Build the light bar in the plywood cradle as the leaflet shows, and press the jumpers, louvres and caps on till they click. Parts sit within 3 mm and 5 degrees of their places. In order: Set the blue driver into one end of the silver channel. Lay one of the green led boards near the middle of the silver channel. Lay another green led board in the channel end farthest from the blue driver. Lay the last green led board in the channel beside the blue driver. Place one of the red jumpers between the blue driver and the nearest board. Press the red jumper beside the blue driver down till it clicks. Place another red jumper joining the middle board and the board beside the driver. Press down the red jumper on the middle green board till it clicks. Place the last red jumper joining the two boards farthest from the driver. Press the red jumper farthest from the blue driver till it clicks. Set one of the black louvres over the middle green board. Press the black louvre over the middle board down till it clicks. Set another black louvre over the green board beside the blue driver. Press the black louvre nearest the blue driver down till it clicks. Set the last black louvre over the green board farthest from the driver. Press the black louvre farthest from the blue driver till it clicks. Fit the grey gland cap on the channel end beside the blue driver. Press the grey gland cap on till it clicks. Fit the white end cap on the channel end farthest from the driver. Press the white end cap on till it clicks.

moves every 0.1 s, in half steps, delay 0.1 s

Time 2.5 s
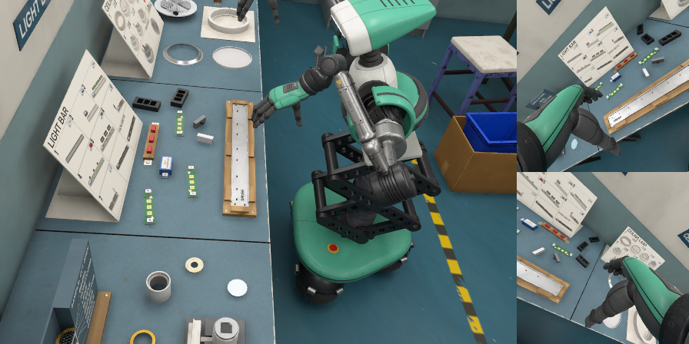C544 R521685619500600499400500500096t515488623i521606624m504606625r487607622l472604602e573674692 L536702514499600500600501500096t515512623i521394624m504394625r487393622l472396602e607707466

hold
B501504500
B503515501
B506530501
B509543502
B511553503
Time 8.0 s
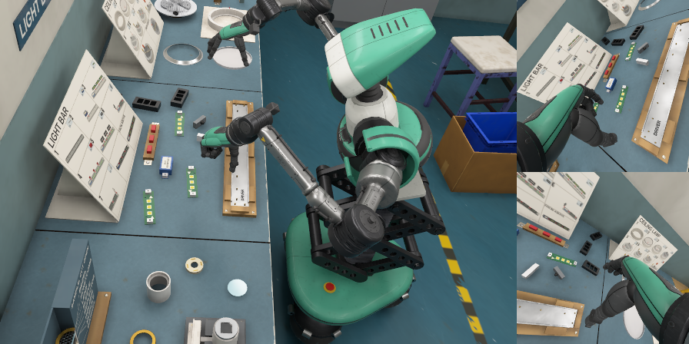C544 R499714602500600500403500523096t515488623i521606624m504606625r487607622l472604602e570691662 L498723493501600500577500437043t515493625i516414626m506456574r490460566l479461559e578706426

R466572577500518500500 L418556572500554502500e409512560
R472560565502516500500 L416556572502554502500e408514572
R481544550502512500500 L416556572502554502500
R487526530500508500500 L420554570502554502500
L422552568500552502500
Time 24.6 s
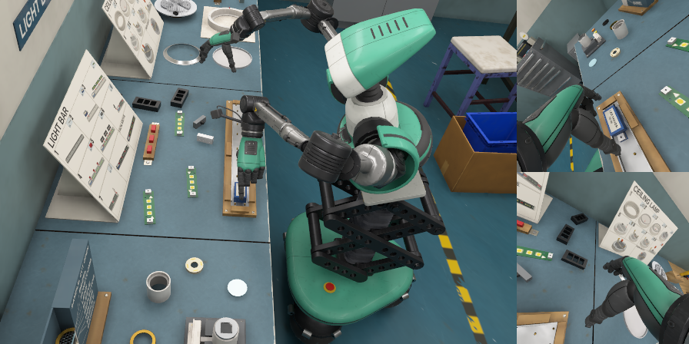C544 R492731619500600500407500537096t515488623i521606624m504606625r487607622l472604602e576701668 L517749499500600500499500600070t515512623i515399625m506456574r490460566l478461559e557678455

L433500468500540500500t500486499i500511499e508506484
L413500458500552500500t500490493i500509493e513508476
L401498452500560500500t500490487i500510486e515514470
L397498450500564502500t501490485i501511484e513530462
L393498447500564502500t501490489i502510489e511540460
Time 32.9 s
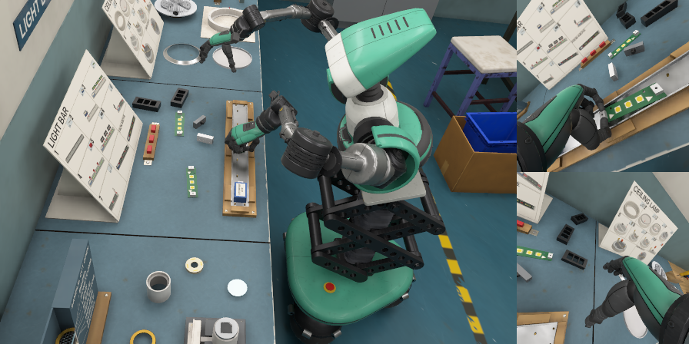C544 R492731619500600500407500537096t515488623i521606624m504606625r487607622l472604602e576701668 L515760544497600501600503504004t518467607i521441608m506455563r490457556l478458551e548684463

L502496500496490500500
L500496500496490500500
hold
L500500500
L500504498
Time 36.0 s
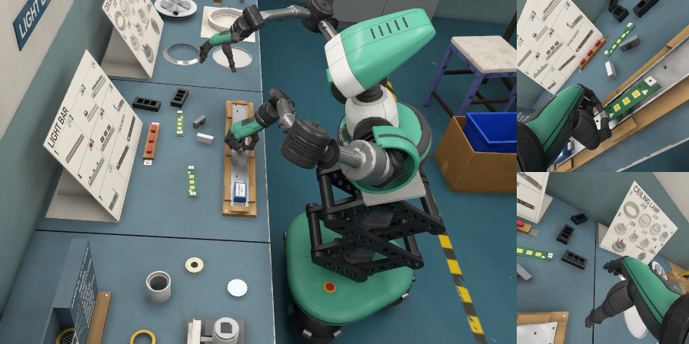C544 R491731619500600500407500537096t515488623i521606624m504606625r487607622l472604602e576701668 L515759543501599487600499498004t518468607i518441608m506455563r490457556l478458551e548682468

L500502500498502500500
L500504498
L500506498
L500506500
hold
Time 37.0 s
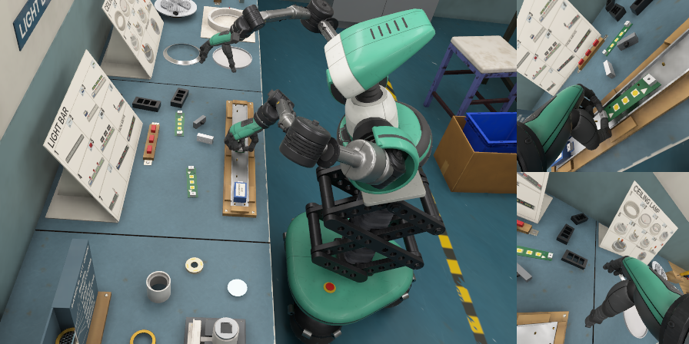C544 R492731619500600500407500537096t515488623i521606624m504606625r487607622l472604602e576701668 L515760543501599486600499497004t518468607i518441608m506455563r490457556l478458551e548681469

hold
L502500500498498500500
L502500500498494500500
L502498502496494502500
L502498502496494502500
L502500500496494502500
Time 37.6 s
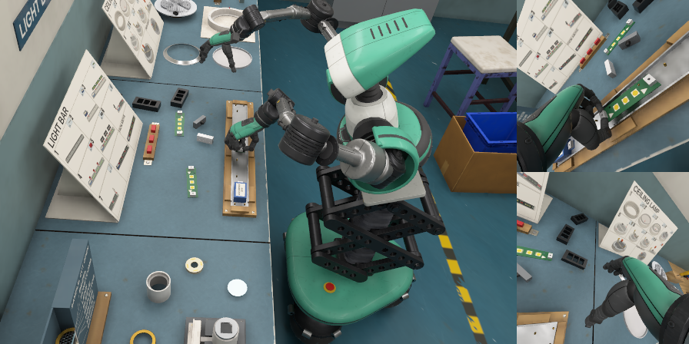C544 R492731619500600500407500537096t515488623i521606624m504606625r487607622l472604602e576701668 L515760543500599484600500500004t518468607i518441608m506455563r490457556l478458551e547681471

L502500500496494500500
L502498500496500500500
L500498500496504500500
L500498500496504500500
hold
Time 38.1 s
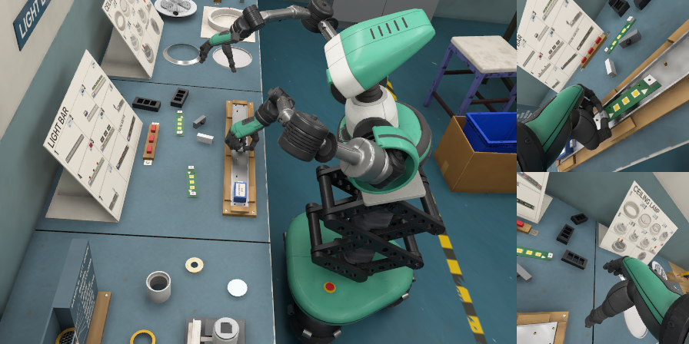C544 R492731619500600500407500537096t515488623i521606624m504606625r487607622l472604602e576701668 L515760543500598480600500501004t518468607i518441608m506455563r490457556l478458551e547681473

hold
hold
L498500500500502500500
L498500500502502502500
L498504498506502502500
L500506498508500500500
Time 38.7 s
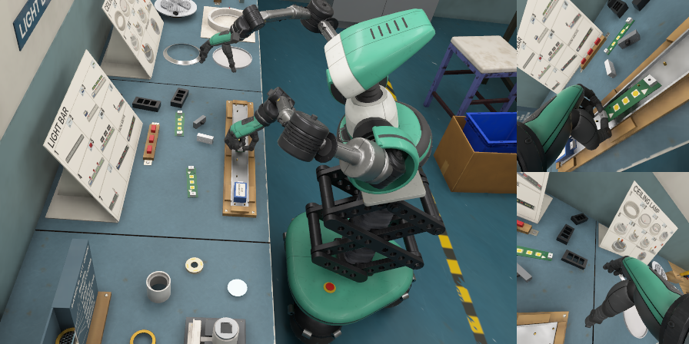C544 R492731619500600500407500537096t515488623i521606624m504606625r487607622l472604602e576701668 L515760543499598481600501500004t518468607i518441608m506455563r490457556l478458551e547681473

L502508498506500500500
L502506500506500500500t500489494i503512492
L500504500t500496498i501504498
L500502498504500500500t500501500i499500500
Lt500502500i498499500
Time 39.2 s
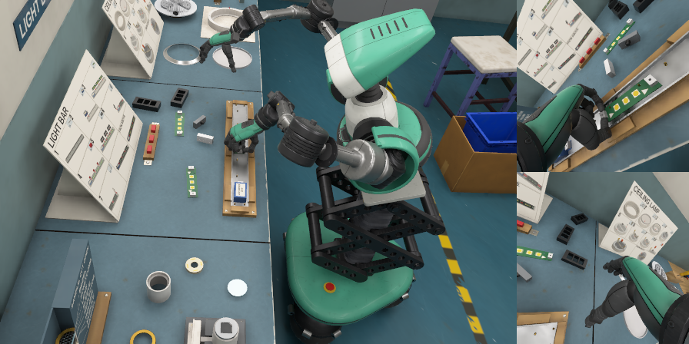C544 R492731619500600500407500537096t515488623i521606624m504606625r487607622l472604602e576701668 L515762543500599487600500500005t518468607i519441608m506455563r490457556l478458551e547682470

L500498500t500503500i499498500
L500496500t500503500i500497500
L500494500t500504500i499496500
L500492500t500502500i499496500m500501503r500502502l500501502
L500486500t500500499m500501507r500503504l500501503
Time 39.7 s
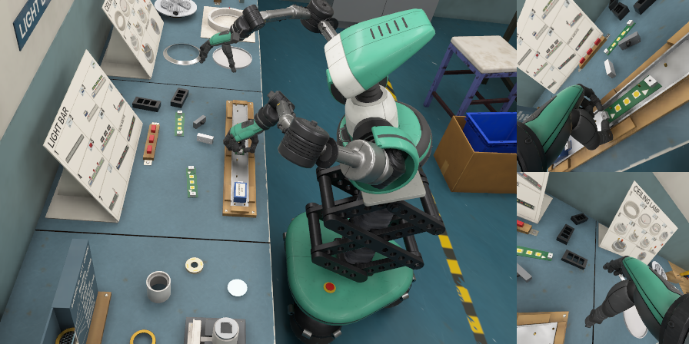C544 R492731619500600500407500537096t515488623i521606624m504606625r487607622l472604602e576701668 L515761543499599487600501500012t518473607i518437608m506455563r490457556l478458551e547682469

L502476500t500498499m500502507r500502507l501503504e510482498
L502468500m500500506l501501505e512480498
L502478500m500500505r500501503e506492498
L500492500r500500502l500500503e502498498
Lr500500502
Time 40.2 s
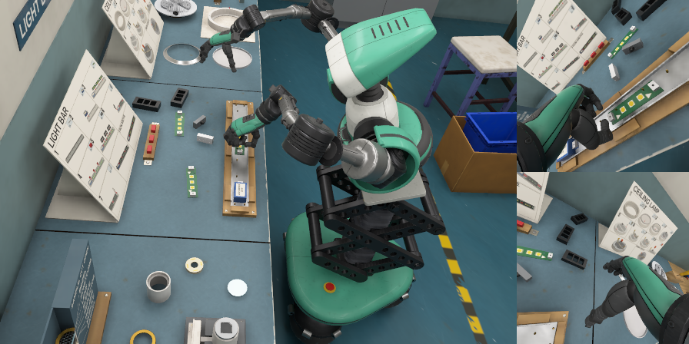C544 R492731619500600500407500537096t515488623i521606624m504606625r487607622l472604602e576701668 L515756543499599487600501500010t518471606i517435608m506457573r490460563l478460557e549679469

Lm500499501r500500502l500500502
R502498504 L500496500t499502500i500498499r500500502
R505498522500502500500 L496480502l501500501
R511498546500506500500 L486464506
R518498578500510500500 L454462519502498500500
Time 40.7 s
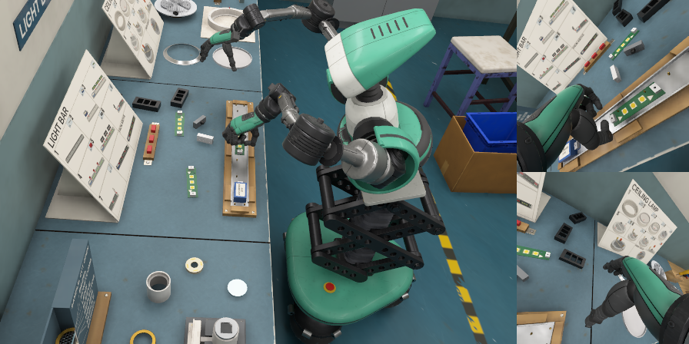C544 R492731624500600500408500538096t515488623i521606624m504606625r487607622l472604602e578702669 L514752544499599487600501500013t517473606i517433607m506456574r490460566l479461560e550678468

R524500603500512500500 L421472534504496500500
R525502615500512500500 L399486544506496498500e475518543
R523500613500512500500 L391494547508496500500e473522553
R520498588500510500500 L389498545510494502500e473526559
R515498560500508500500 L389502545510494502500e472532565
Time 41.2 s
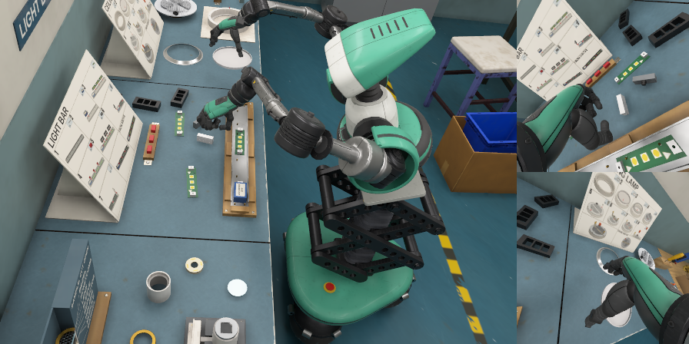C544 R498731649500600499412500547096t515488623i521606624m504606625r487607622l472604602e591709674 L492748553501600491600500503013t517473606i517433607m506456574r490460566l479461560e545682477

R507500530 L391514545510494502500
L397528544510494502500
L425548530508496502500
R500498498 L458560517506498502500
L484550508
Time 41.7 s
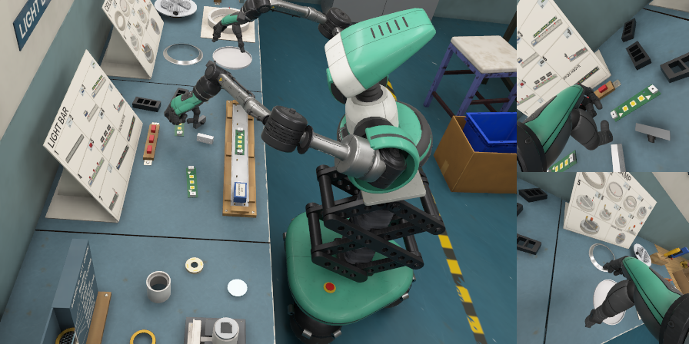C544 R499731655500600499413500549096t515488623i521606624m504606625r487607622l472604602e595711675 L467755564501600499600499508013t517473606i517433607m506456574r490460566l479461560e538693494

L496532502
L500514500
hold
hold
hold
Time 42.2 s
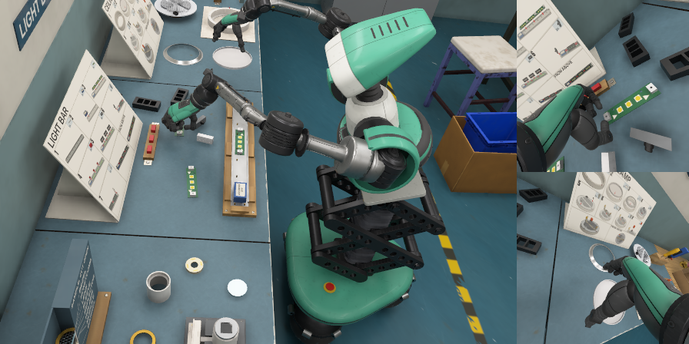C544 R499731655500600499413500549096t515488623i521606624m504606625r487607622l472604602e595711675 L466761564500600500600500508013t517473606i517433607m506456574r490460566l479461560e537698495

hold
L500510500500498502500e500498506
L498524500t500497500i500502500e500504506
L500530500t500495500i500505500
L498526498502498500500
L500516498i501505500
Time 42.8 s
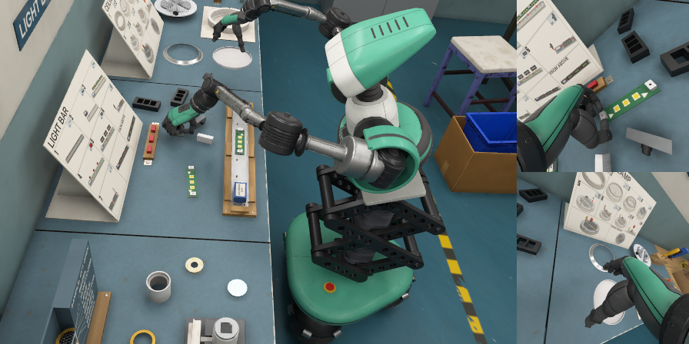C544 R499731655500600499413500549096t515488623i521606624m504606625r487607622l472604602e595711675 L466766564500600500600500509009t517470606i518436608m506456574r490460566l479461560e537699496

Li501505500
Lt500504500
L500504500t500502500i499499500
Lt501495498i500503499m500500498r500500499l500500499
Lt501488496i501508496m500500497r500500497l500500497
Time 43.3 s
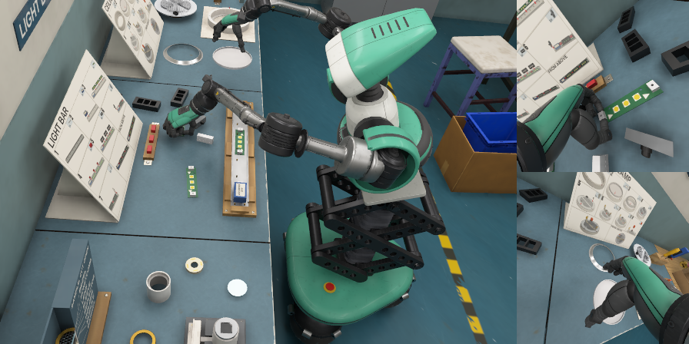C544 R499731655500600499413500549096t515488623i521606624m504606625r487607622l472604602e595711675 L465767564499600501600501510006t517469606i518440606m506456574r490460566l479461559e537700496

L502500500t502486494i502512494m500500497
L502498500m500500497r500500497l501500497
L500490500t502485493i503514493m500500497r500500497l501499498
L500482498i503515492m500500497l501499498
L500470498m500500497r500500497l500500498
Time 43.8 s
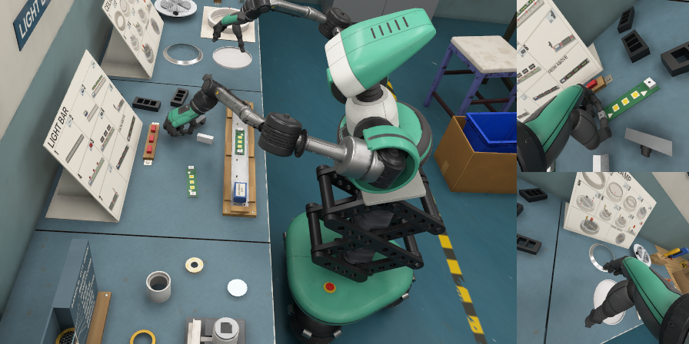C544 R499731655500600499413500549096t515488623i521606624m504606625r487607622l472604602e595711675 L466765564500600501600500510004t518467606i518441608m506456569r490460561l479460555e537699496

L502466500
L500476500t501485492m500500497r500499497l500500498
hold
Lm500500497r500499498l500499498
hold
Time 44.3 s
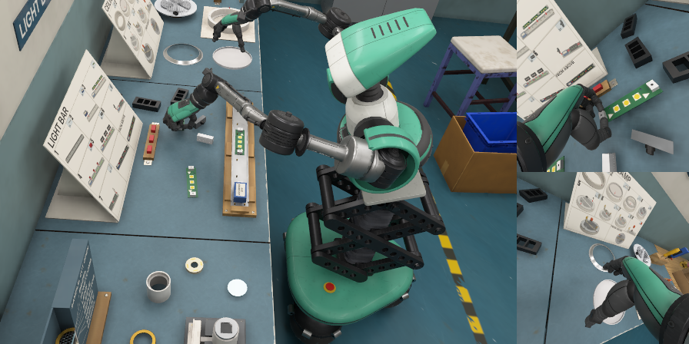C544 R499731655500600499413500549096t515488623i521606624m504606625r487607622l472604602e595711675 L465761564500600500600500510004t518467606i519441608m506456564r490459557l478460552e537698495

L502496500
L508476502m500499499r500499499l500499499
L518456504e508468498
L554454513498502500500
L596464520498504500500r499499499
L619476527498506502500
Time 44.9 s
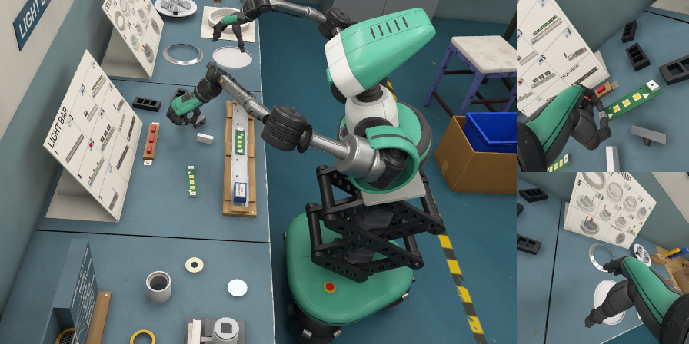C544 R499731655500600499413500549096t515488623i521606624m504606625r487607622l472604602e595711675 L473753566499600500600501509004t518467606i519441608m506455563r490458556l478458551e539690492

L627488527496506502500e516462486
L629498529496508500500e516464500
L627506529498508500500e514470510
L611514525498506500500e510480516
L588524518498504500500e506490520
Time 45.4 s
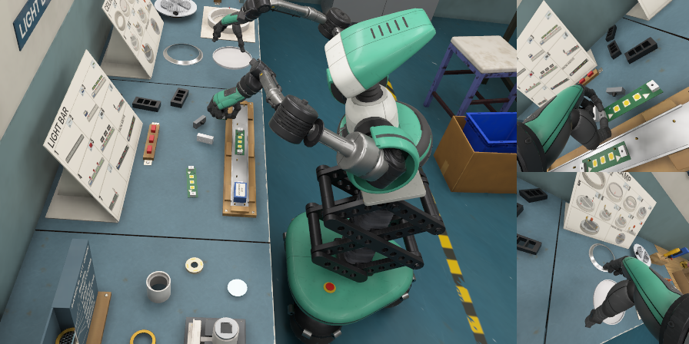C544 R499731655500600499413500549096t515488623i521606624m504606625r487607622l472604602e595711675 L503752572497600498600503503004t518467606i519441608m506455563r490458556l478458551e543682492

L550528511e500502516
L518524504
L504514500
hold
hold
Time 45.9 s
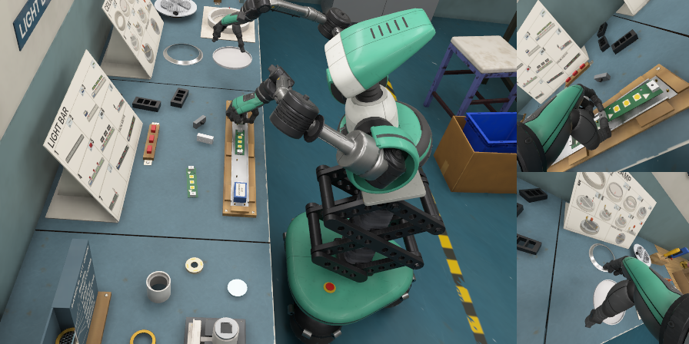C544 R499731655500600499413500549096t515488623i521606624m504606625r487607622l472604602e595711675 L515757575497600497600503502004t518467606i519441608m506455563r490458556l478458551e543682495

hold
hold
L500498500498498500500
L500498500494496500500
L500496502492494502500
L500498502494494502500
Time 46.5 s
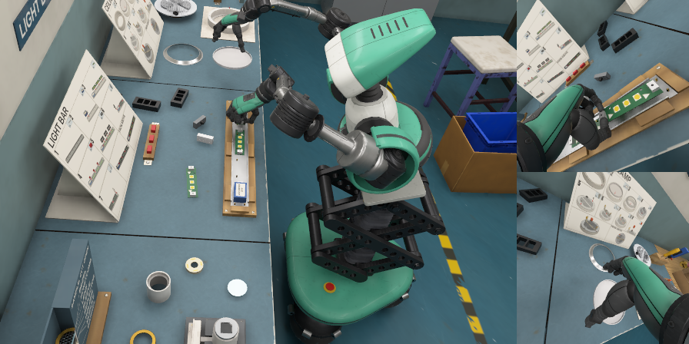C544 R499731655500600499413500549096t515488623i521606624m504606625r487607622l472604602e595711675 L515757575498600495600502503004t518467606i519441608m506455563r490458556l478458551e543682496

L502502500
L502506500
L500508500
L500510500
L500508500
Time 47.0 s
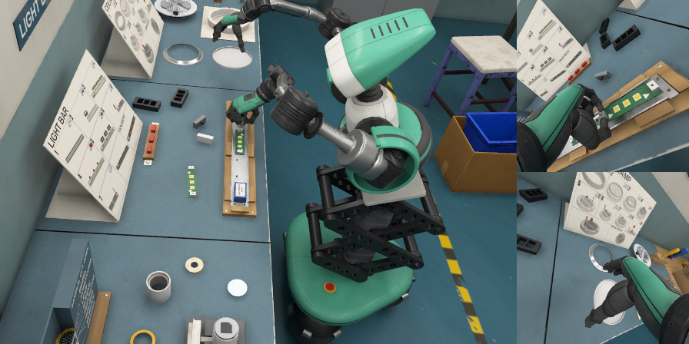C544 R499731655500600499413500549096t515488623i521606624m504606625r487607622l472604602e595711675 L515758575497600492600503506004t518467606i519441608m506455563r490458556l478458551e543682499

L500506500
L500504500
L500504500
L500504500
hold
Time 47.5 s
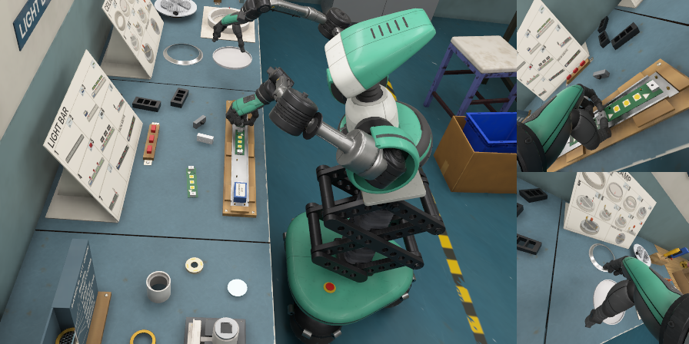C544 R499731655500600499413500549096t515488623i521606624m504606625r487607622l472604602e595711675 L515760575497600493600503506004t518467606i519441608m506455563r490458556l478458551e543684499

hold
hold
L500498500498500500500
L500498498496500500500i503515490r500499500
L500502498502500500500
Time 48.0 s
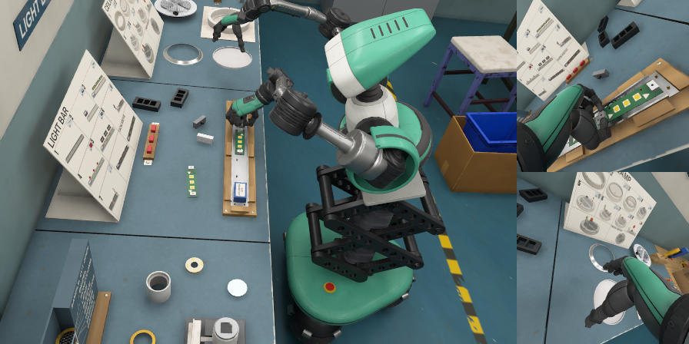C544 R499731655500600499413500549096t515488623i521606624m504606625r487607622l472604602e595711675 L515760575497600492600503506004t518467606i519441608m506455563r490458556l478458551e543684499

L500506498508500500500
L500508498508500500500
L500506498504500500500t502489495i503512493
L500504500504500500500t501496498i501504498
L502504500t500501500i500499500
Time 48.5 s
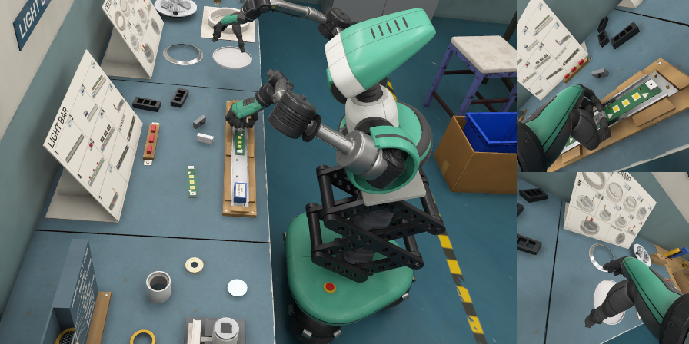C544 R499731655500600499413500549096t515488623i521606624m504606625r487607622l472604602e595711675 L515762575497600497600503506004t518467607i520441608m506455563r490457556l478458551e542684497

L502502500502500500500t499502500
L502500500t500503500i499498500
L502498500t500503501i499498500
L502496498t500505501i499496500
L500492498
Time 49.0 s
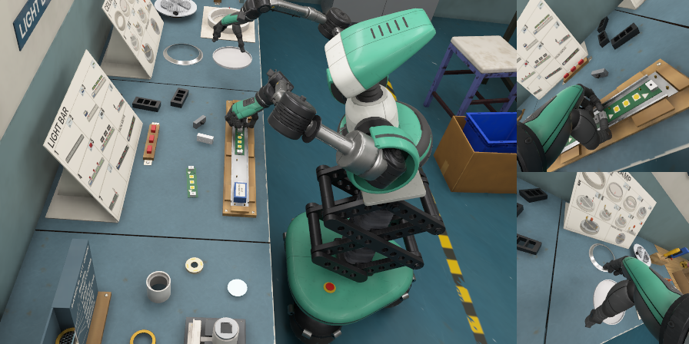C544 R499731655500600499413500549096t515488623i521606624m504606625r487607622l472604602e595711675 L515762575497600497600503506009t517470606i518437608m506455563r490457556l478458551e542684497

L500486500t500504501i500499500
L500476500t501500500i500499500m500501503r500502502l500501502
L500470500t500498500m500500506r500503504l500501503e508484498
L500476500m500500506r500502507l501503504
Lm500500506l501501505
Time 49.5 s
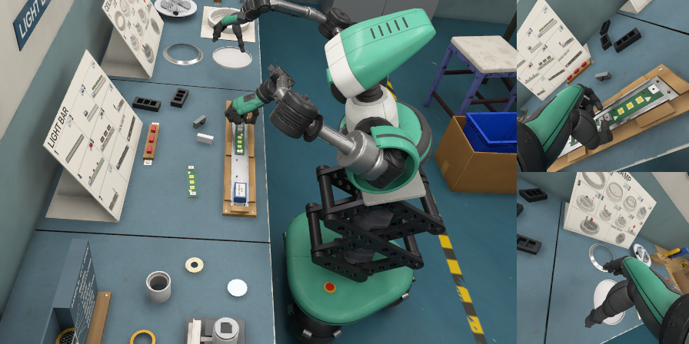C544 R499731655500600499413500549096t515488623i521606624m504606625r487607622l472604602e595711675 L515757575497600497600503506012t517472607i517435608m506456567r490459559l478460553e543683496

Lm500501505r500501503
Lm500501504r500500502l500500503
L500496500t500502499i500498499r500500502
L498480494l500500502
L494462484t500502500i500499500m500500501r500500502
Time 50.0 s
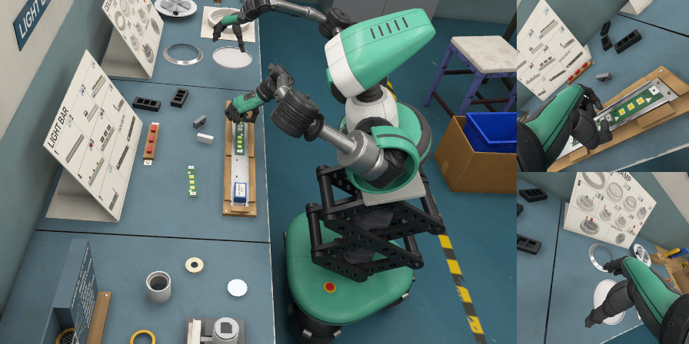C544 R499731655500600499413500549096t515488623i521606624m504606625r487607622l472604602e595711675 L515756575497600497600503505012t517472606i517434608m506457573r490460565l478461558e543682496

L479460449500498500500l501500501
L466468413e512488414
L455482391502498498500e518494396
L453492385502496498500e522502395
L453500383e526512397
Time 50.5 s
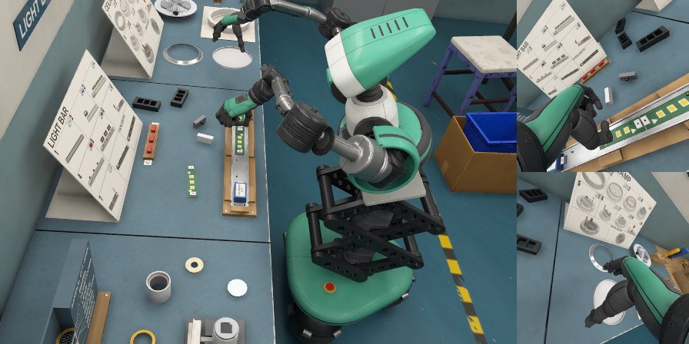C544 R499731655500600499413500549096t515488623i521606624m504606625r487607622l472604602e595711675 L507748556497600498600503507013t517473607i517433608m506457574r490460566l479461560e546679479

L453498385500496498500e532514401
L453500383e534522411
L451498383500496500500e538526415
L453500383500496500500e542526421
L453502385e542528431
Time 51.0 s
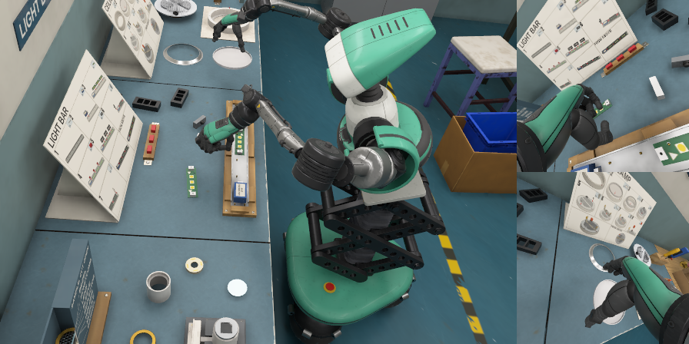C544 R499731655500600499413500549096t515488623i521606624m504606625r487607622l472604602e595711675 L494748525499600499599501510013t517473607i517433608m506457574r490460566l479461560e554684454

L453510385500498498500e541528439
L457524391502496498500e533534451
L466542419e519532468
L479558449500498500500
L493552478
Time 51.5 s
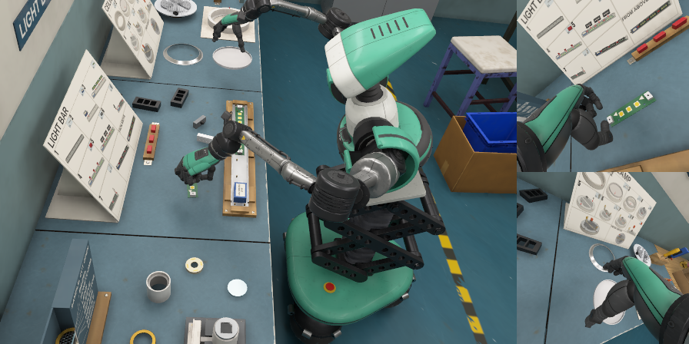C544 R499731654500600499413500549096t515488623i521606624m504606625r487607622l472604602e595711675 L483755500500600500599500513013t517473607i517433608m506457574r490460566l479461560e564692439

L498532494
L500514500
hold
hold
L502500502
hold
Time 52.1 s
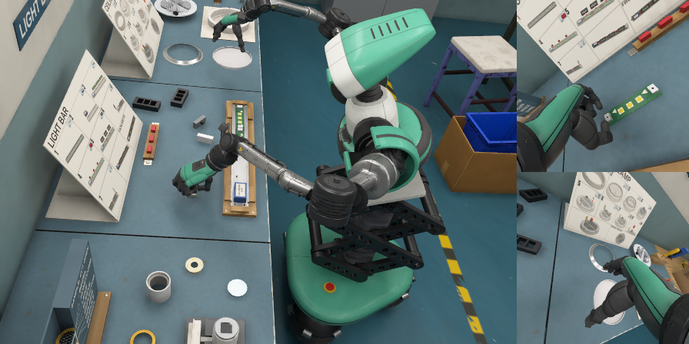C544 R499731655500600499413500549096t515488623i521606624m504606625r487607622l472604602e595711675 L482761498500600500599500513013t517473607i517433608m506457574r490460566l479461560e563695438

hold
hold
L500512500
L500524500500498500500t500497500i500503500
L502528500t500495500i500505500
L502524500500498500500i500505500
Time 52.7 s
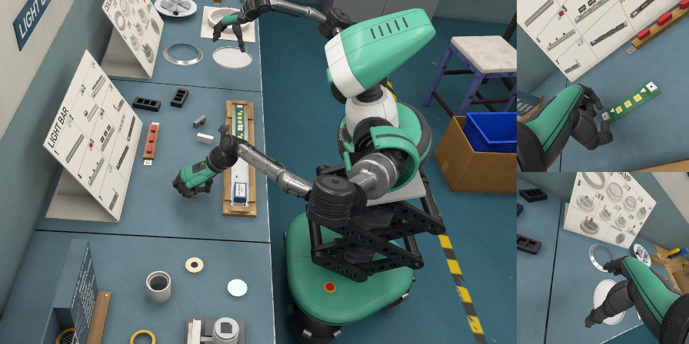C544 R499731655500600499413500549096t515488623i521606624m504606625r487607622l472604602e595711675 L483764498500600500599500513013t517473607i517434608m506457574r490460566l479461560e563696438

L502516500i501505500
L500506500i501505500
Lt500503500i500505501
Lt501499499i500501499
Lt501492496i501505497m500500497r500500497l500500498
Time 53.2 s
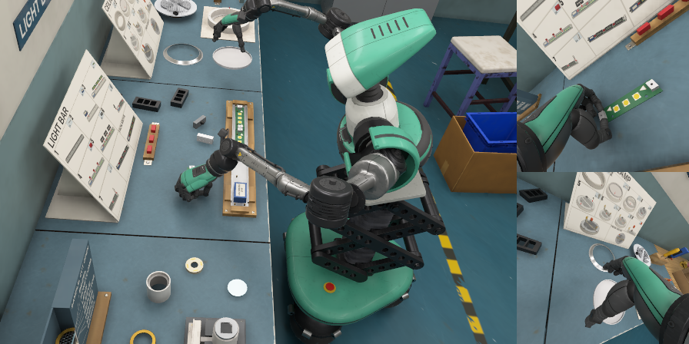C544 R500731655500600499413500549096t515488623i521606624m504606625r487607622l472604602e595711675 L483766498500600500599500514006t517470607i518441608m506457574r490460566l479461560e562697438

Lt502485493i502509494
L500500500t501486493i502512493m500500497r500500497l501500497
L500498500t501485493i502514493m500500497r500500497
L500490500m500500497r500500497l501499497
L502482500i502515492m500500497r500500497e502488504
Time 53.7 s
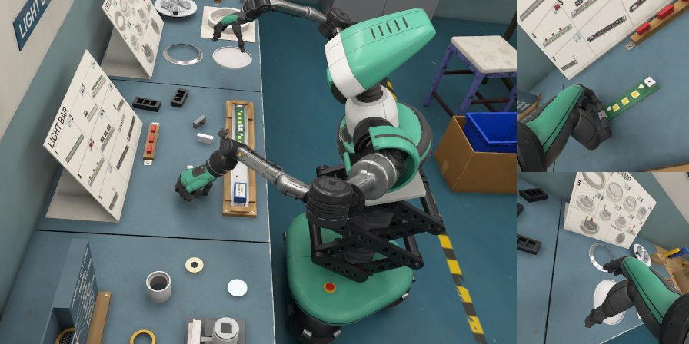C544 R499731655500600499413500549096t515488623i521606624m504606625r487607622l472604602e595711675 L483766498500600500599500514004t518467606i520441607m507457570r490460563l479461557e562697438

L500472500m500500497r500500497l500500498
L500466500t504485491m500500497r500499497l500500498
L500476500
Lt503485491m500500497r500499498l500499498
hold
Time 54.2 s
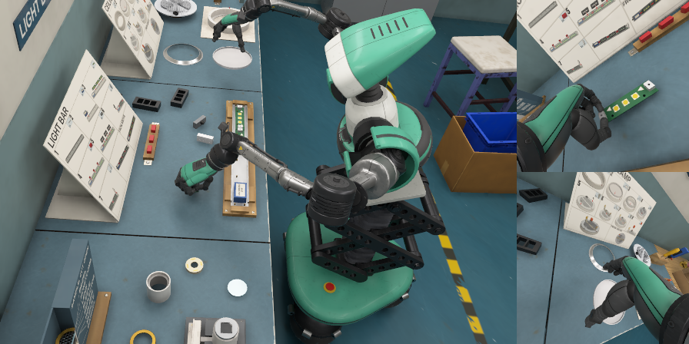C544 R499731655500600499413500549096t515488623i521606624m504606625r487607622l472604602e595711675 L483760498500600500599500514004t518467607i518441608m507456566r490459558l479460553e563695438

hold
L504478504500502500500t501485491m500499499r500499499l500499499
L508456508500508500500
L516456518502528500500
L521472527502548500500r499499499e524500481
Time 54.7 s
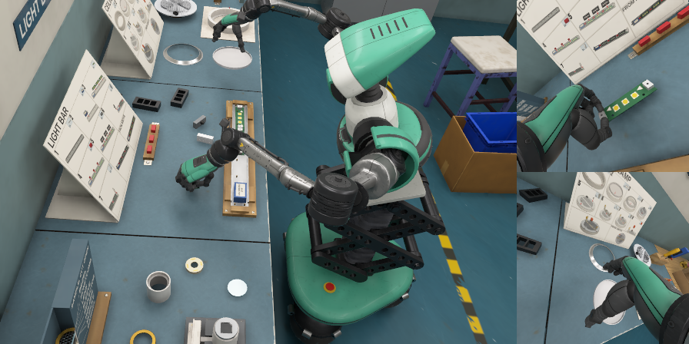C544 R499731655500600499413500549096t515488623i521606624m504606625r487607622l472604602e595711675 L484755499500600500600500510004t519467607i518441608m507456563r490458556l478458551e565694437

L523484529502560500500e522508481
L523488529502564500500e520508482
L523494529502564500500
L521496527502566500500
L521498527502566498500
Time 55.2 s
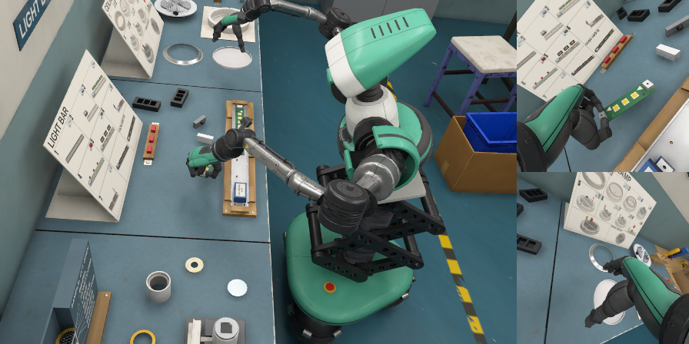C544 R499731655500600499413500549096t515488623i521606624m504606625r487607622l472604602e595711675 L489752506500600501592500462004t519467607i518441608m507456563r490458556l478458551e569695433

L521496527504566498500
L523498529504564498500
L523498527502564500500
L523500529502566500500e476514513
L521500529502566498500e472508519
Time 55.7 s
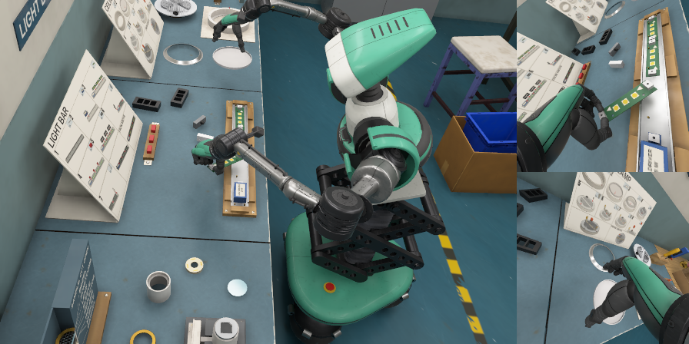C544 R499731655500600499413500549096t515488623i521606624m504606625r487607622l472604602e595711675 L495751513502600502556501417004t519467607i518441608m507456563r490458556l478458551e567701433

L521500529502566498500t500486492i503515490r500499500
L523498529502566498500
L523500529502566498500
L521498529500564498500e459508539
L521500529500564498500e459504543
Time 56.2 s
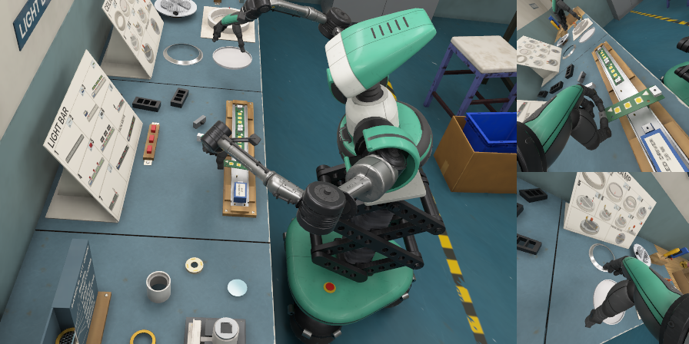C544 R499731655500600500413500549096t515488623i521606624m504606625r487607622l472604602e595711675 L501751522504600501494501400004t517467606i520441608m507456563r490457556l478458551e555704442

L521500529500564500500e459504547
L521500529500564498500e459502553
L521498529500564498500
L523500529500564498500
L523502529500564498500
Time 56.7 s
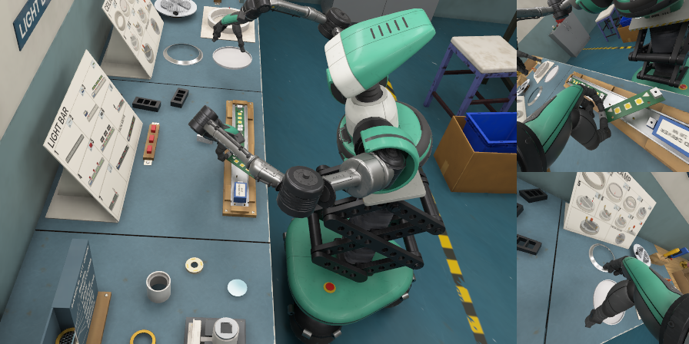C544 R499730655500600500413500549096t515488623i521606624m504606625r487607622l472604602e595711675 L507751528505600499444501417004t517467606i521441608m507456563r490457556l478458551e547705453

L523502529500564498500e469498563
L523504529500564498500
L521504529498564500500
L521508527498564500500
L521510527498558500500e485500556
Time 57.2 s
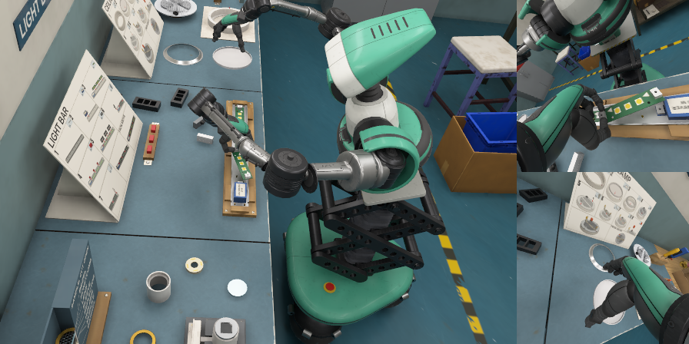C544 R499731655500600500413500549096t515488623i521606624m504606625r487607622l472604602e595711675 L513752536504600495408502462004t517467606i521441608m507456563r490457556l478458551e539706469

L519514522500548498500e489498546
L512518514500532500500t503486493
L504520504500516500500
L502514500
hold
